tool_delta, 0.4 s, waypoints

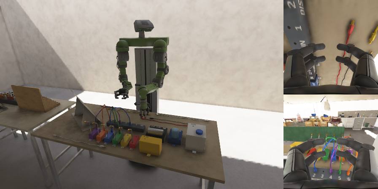R -211 548 1301, -22 5 -97, -97 0 22, 26, tips 19 -21 131, 18 21 131, -18 21 131, -18 -21 131. L 7 748 1296, 6 100 -1, 32 -1 95, 26, tips 19 21 131, 18 -21 131, -18 -21 131, -18 22 131. Base. Camera 827, -1 38 93, 100 3 0

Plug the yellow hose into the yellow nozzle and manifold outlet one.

R501498497500500500500t500500500i500500500m500500500r500500500 L498503499500500500499i500500500m500501500r500501500 B400534499
